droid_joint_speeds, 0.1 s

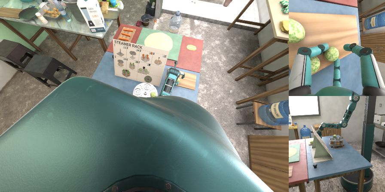R joints -15 18 79 4 -60 108, 598 59 45, 45 -46 -77, -36 -88 32, 48, tips 0 -34 153, 26 15 152, -29 17 152. Torso joints 725. Base. Head 37 70. Camera 73 33 793, 28 21 -94, 61 -80 0

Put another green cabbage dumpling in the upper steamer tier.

[0.00, 0.00, 0.05, 0.00, -0.05, 0.01, 0.80, 0.000, 0.012, -0.013, -0.021, -0.006, -0.011, 0.024, -0.007, -0.014, 0.000, 0.000, 0.000, 0.00, 0.00, 0.00]
